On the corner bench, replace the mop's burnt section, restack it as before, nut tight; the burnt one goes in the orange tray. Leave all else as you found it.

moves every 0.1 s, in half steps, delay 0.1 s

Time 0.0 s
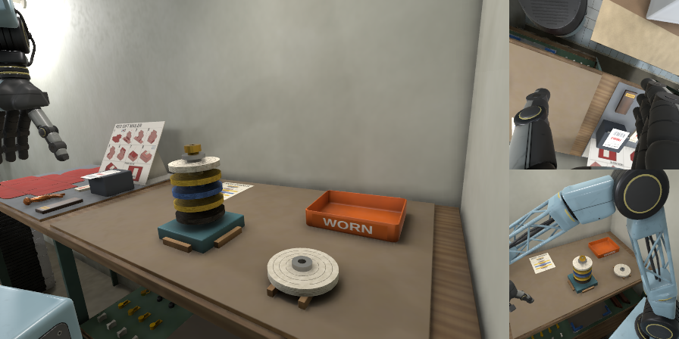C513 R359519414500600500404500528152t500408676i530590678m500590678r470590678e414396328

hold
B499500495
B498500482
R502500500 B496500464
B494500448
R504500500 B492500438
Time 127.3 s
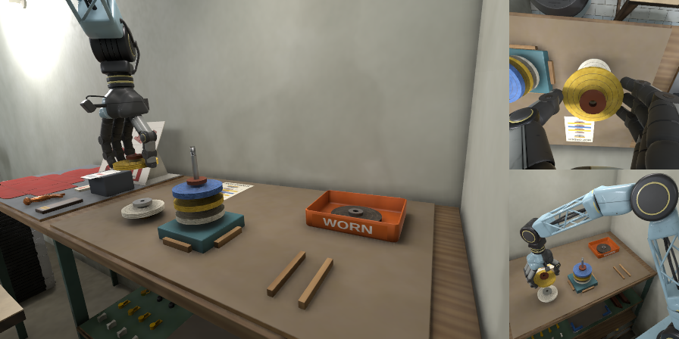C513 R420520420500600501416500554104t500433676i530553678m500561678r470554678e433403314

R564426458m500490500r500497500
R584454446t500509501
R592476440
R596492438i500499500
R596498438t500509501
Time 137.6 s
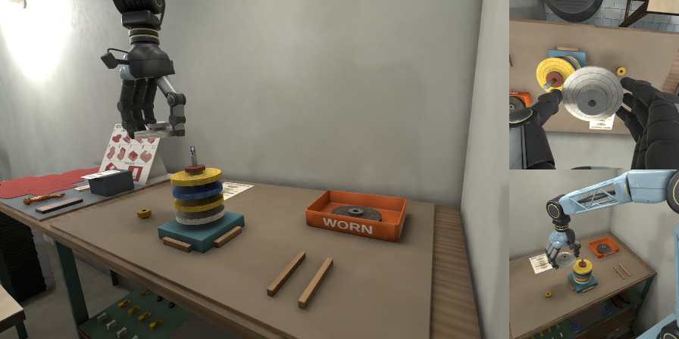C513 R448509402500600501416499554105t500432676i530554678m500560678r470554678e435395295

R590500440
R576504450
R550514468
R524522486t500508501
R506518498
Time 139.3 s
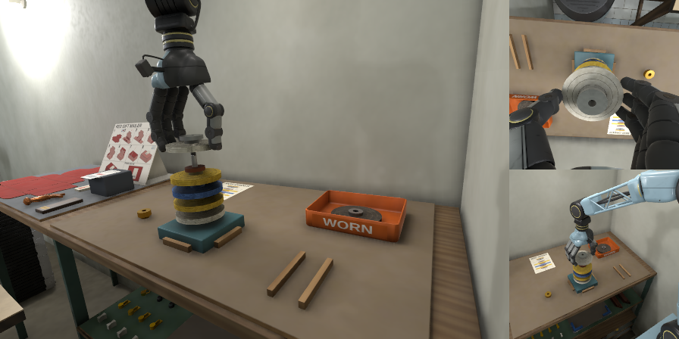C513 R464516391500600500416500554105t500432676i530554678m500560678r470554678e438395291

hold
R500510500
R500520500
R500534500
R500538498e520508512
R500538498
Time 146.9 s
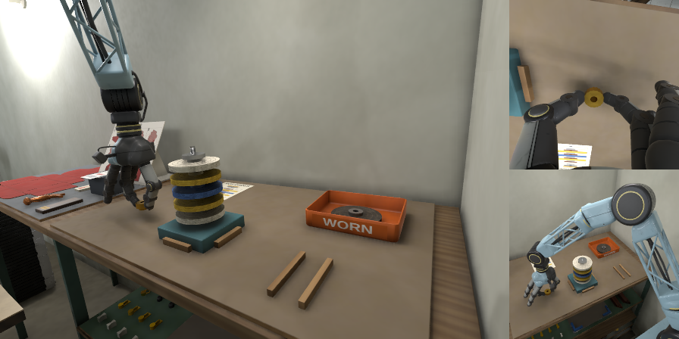C513 R418553420500600500412500547029t500472675i530607670m500525677r470607670e438413328

R500382500500468500500i500492505
R502380498498466500500
R504380496498464500500r500497502
R512382494498460500500i500499500r500497502
R534392480500450500500
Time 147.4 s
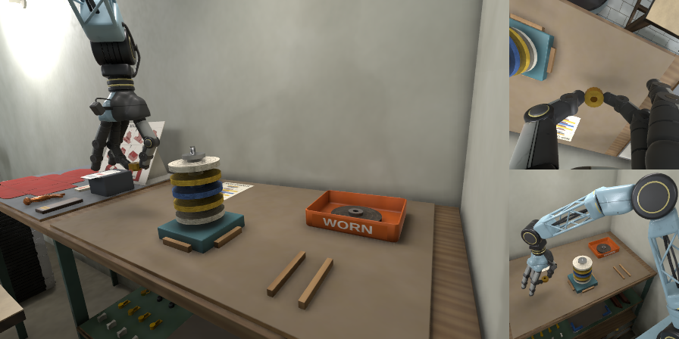C513 R419521420500600500401500515029t500473675i530598676m500525677r470600675e438405315

R556410464500438500500r500499500
R578442450498432500500i500498501r500501499
R590470442498430500500
R598492440498430500500i500497501r500498500e538486440
R598498438500432500500
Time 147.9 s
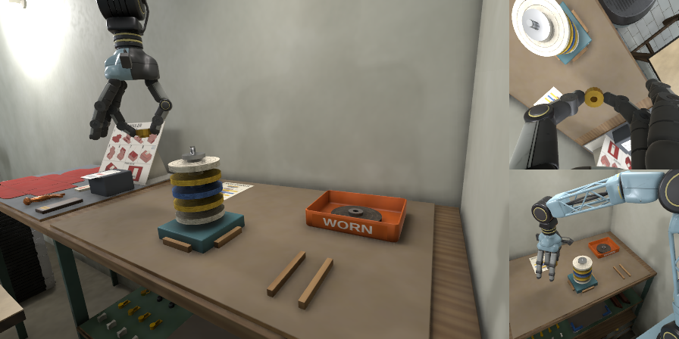C513 R435508410500600500407500464029t500473675i530596676m500525677r470600674e444399299

R598500436498432500500r500497501
R596500438498432498500r500497501
R588500444500438498500
R578502450500448500500
R552508466498464500500
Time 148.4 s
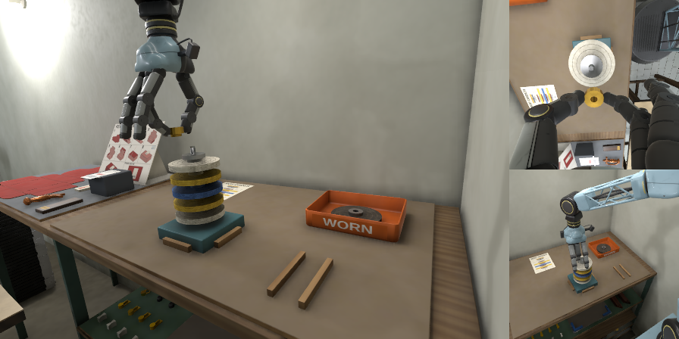C513 R459508395500600501441500419029t500473675i530595676m500525677r470595676e451396286

R528518482498480500500
R510518494500492498500
R502508498
R498500498500500500500
hold
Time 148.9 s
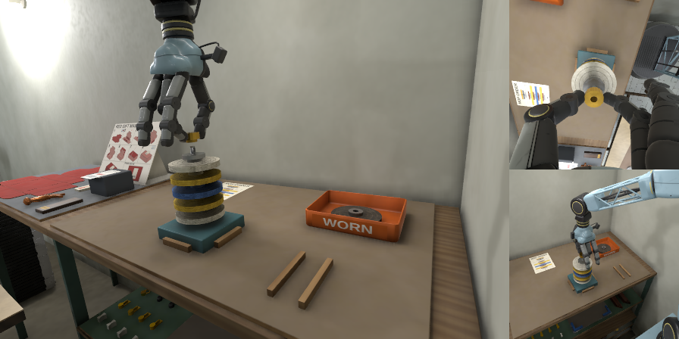C513 R464511391500600500453500412029t500473675i530595676m500525677r470594676e452397284

hold
hold
R502504500
R504512500
R504516500
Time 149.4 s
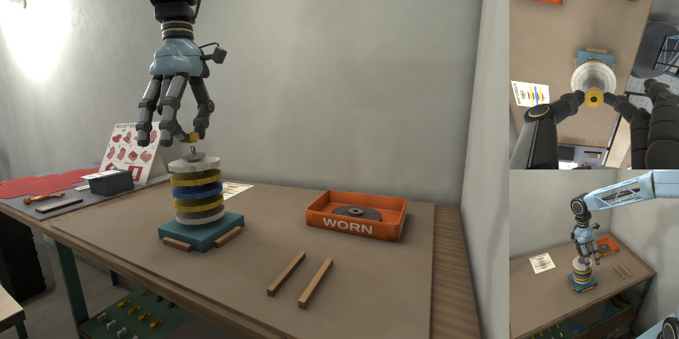C513 R465512391500600500453500412029t500473675i530595676m500525677r470594676e453397285

R500514500
hold
R500502500
hold
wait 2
R500504498
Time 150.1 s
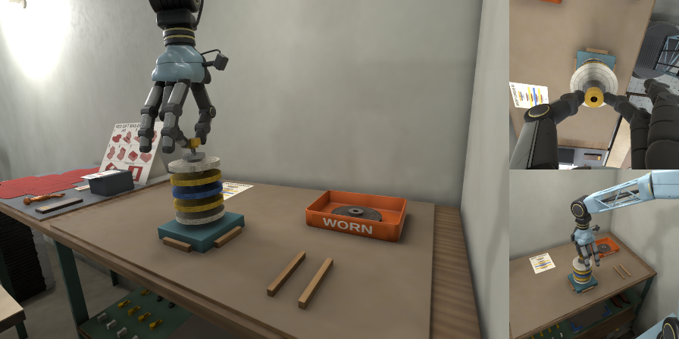C513 R465514391500600500453500412029t500473675i530595676m500525677r470594676e454398285

R500510498500504500500
R500510500500518500500
R500506500500540500500
R500502498500566500500
R500500498500586500500
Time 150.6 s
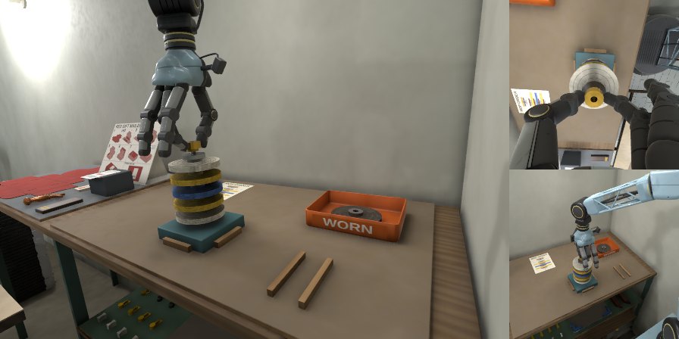C513 R465516391500600500432500427029t500472675i530595676m500525677r470594676e452397287

R500500498500596500500
R500500498500596500500
R500500498500594500500
R498500498500594500500
R498500498500594500500
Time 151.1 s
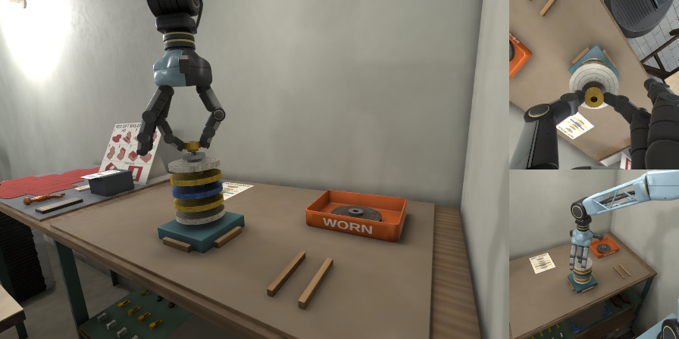C513 R464516391500600500400500493029t500473675i530595676m500525677r470594676e445395288

R498500500500594500500
R500500500500594500500
R500500500500594500500
R500500500500594500500
R500500500500594500500
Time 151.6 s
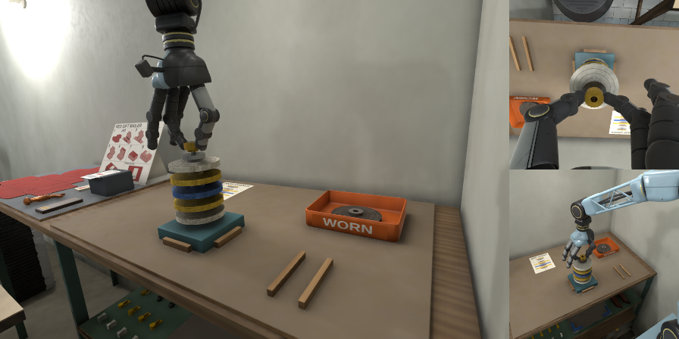C513 R464516391500600500427500569029t500473675i530595676m500525677r470594676e440395290

R500500500500592500500
R500500500500588500500
R500500500500580500500
R500500500500566500500
R500500500500538500500
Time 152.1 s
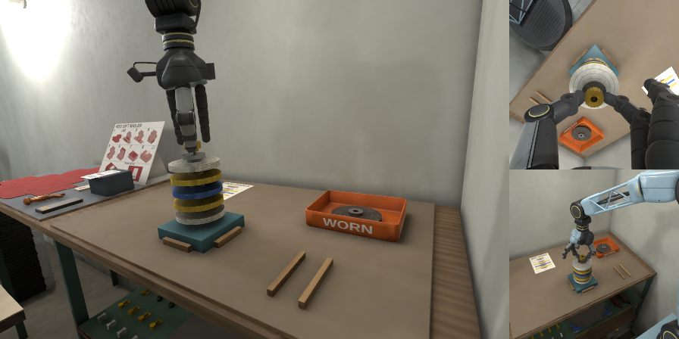C513 R464516391500600500494500600029t500473675i530595676m500525677r470594676e436394291

hold
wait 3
Rt500515495m500478492
R500502500t500503499m500494499
Rt500499500m500500501
R500504500500494500500m500501500
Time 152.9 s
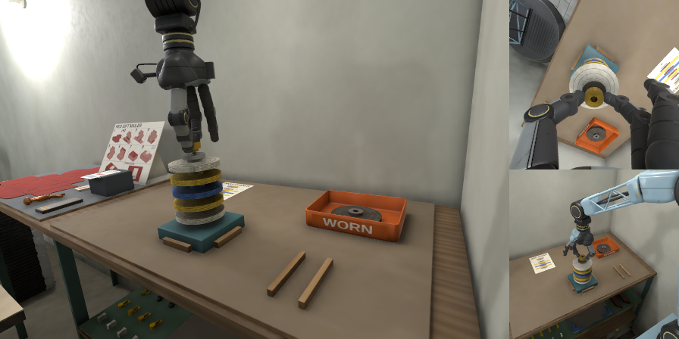C513 R464516391500600500505500600031t500471675i530595676m500526677r470594676e436394292

R500504498500470500500t500499500
R500502498500440500500m500500499
R500500500500418500500t500496500i500502499m500503500r500502499
R502500500498408500500t500491500i500514493m500508500r500513493e522504494
R502500500498406500500t500485500i500520489m500513500r500517491
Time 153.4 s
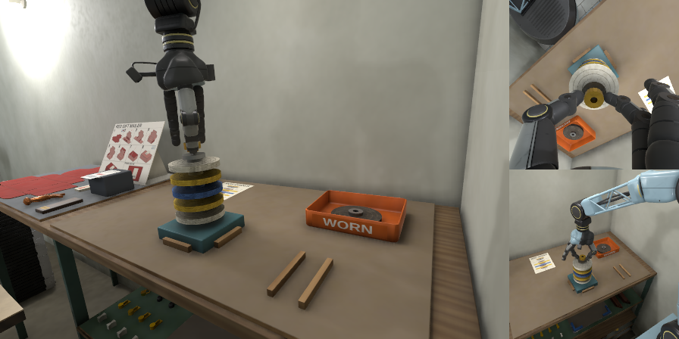C513 R464516391500600500447500585043t500466675i530602673m500532678r470601673e439395291

R502500498500408500500t500486501i500520488m500513501r500521487
R498500502500432500500t500487501i500515489m500512501r500517489
R492500506500466500500t500489500i500511491m500512500r500513490
R486500512t500488500m500512500r500508494
R480500514t500490500i500505496m500510500
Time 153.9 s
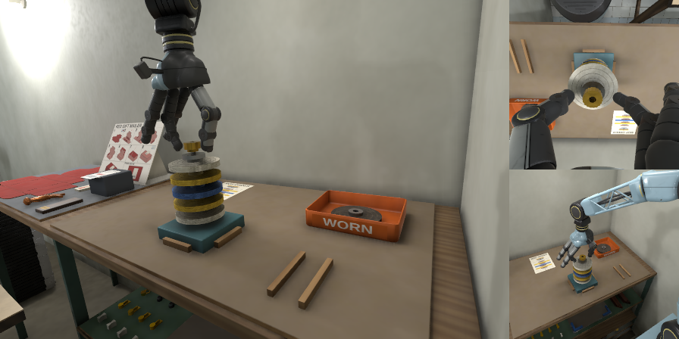C513 R462516392500600500419500558079t500448676i530623659m500550678r470624658e442395291

R478500514r500502498
R480500514
R470500506
R454498492m500501500r500501499
R444498492
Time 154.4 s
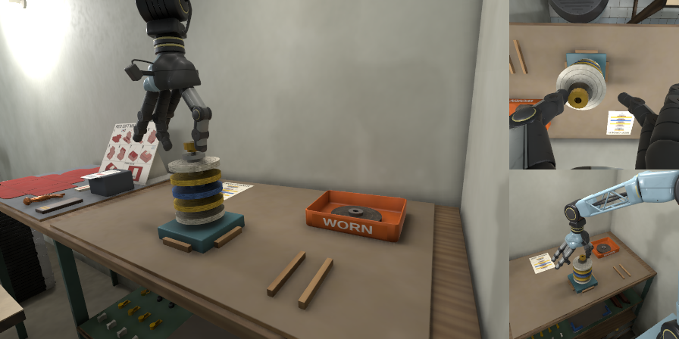C513 R454516393500600500419500558092t500440676i530625657m500555678r470624657e440395292

R444498504
R456502526t500504500
R472500544t500505500
R496500554t500506500
R522500556t500505500
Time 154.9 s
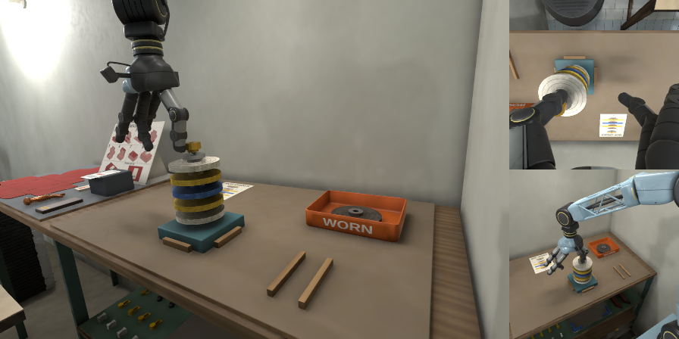C513 R446516401500600499420500560085t500446676i530625657m500555678r470625657e439396296

R546502544
R556502522
R556502496t500494501
R550500472t500491501
R532502452t500487501
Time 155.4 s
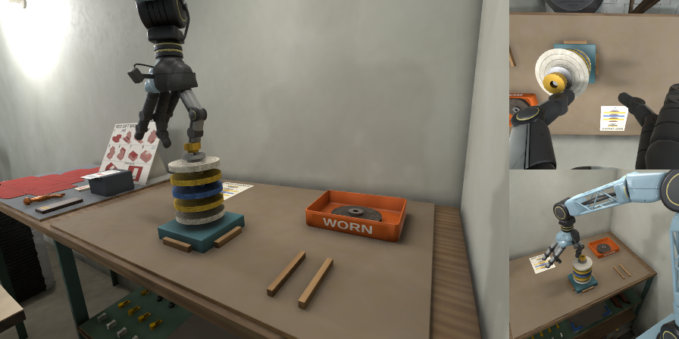C513 R458516404500600500418500558081t500451676i530625657m500555678r470625657e444399299

R508502436t500485500
R478500440t500489499
R456498456
R450500480
R450500502t500502500
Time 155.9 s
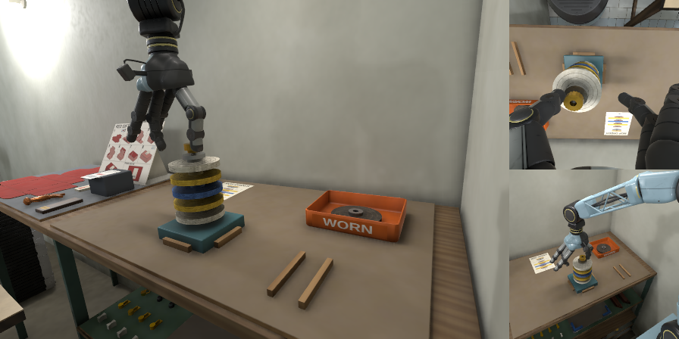C513 R452516393500600500419500558096t500435675i530625657m500555678r470625657e438395291

R460500524t500504500
R476500542t500506501
R498500552t500507501
R524500558t500508501
R548502548t500504500
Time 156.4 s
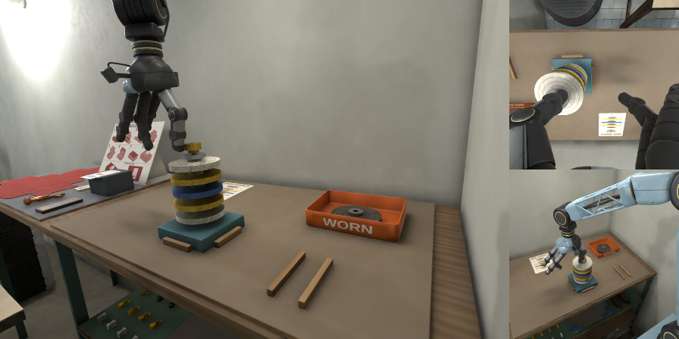C513 R446516402500600499420500560086t500446676i530625657m500555678r470625657e440397298

R560502524
R558502496t500495500
R550500472t500491500
R536502450t500488500
R518502430t500485500
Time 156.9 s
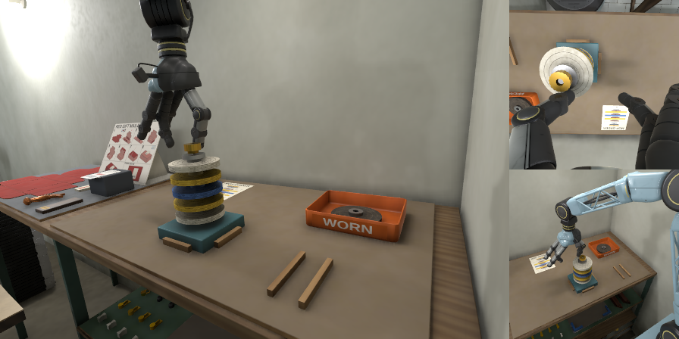C513 R460516401500600500418500557087t500444676i530625657m500555678r470625657e444398298

R500500440t500488500
R496498470
Rt500501500
R504502500t500504500
hold
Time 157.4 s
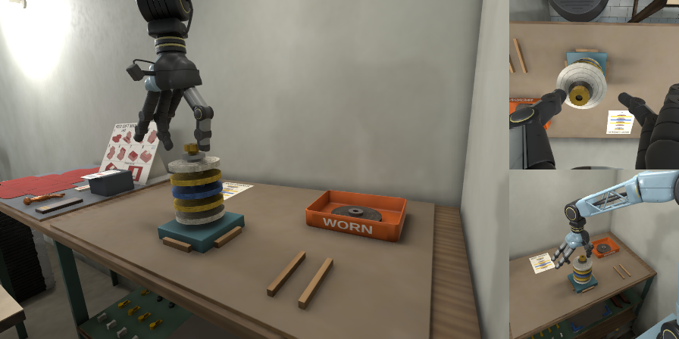C513 R459516395500600500419500558092t500440676i530625657m500555678r470625657e441396292

Rt500503500
Rt500502500
hold
hold
R476500492
R452500486
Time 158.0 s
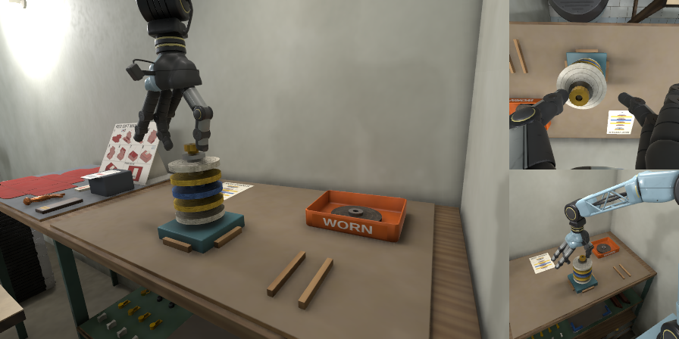C513 R456516394500600500419500559091t500441676i530625657m500555678r470625657e440395292

R440498494
R446500514t500503500
R464500536t500504500e510510522
R482500550
R508500556t500505501
